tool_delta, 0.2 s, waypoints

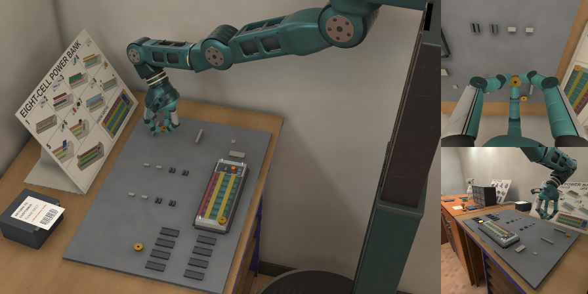R -165 1170 1330, -1 100 0, -73 -1 69, 15, tips 0 -15 152, 15 9 152, -14 8 151. Base. Camera 1267, 0 68 73, 100 0 0

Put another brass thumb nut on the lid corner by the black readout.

R507499499501500417486t500509496i486492493m512493493 B500500500
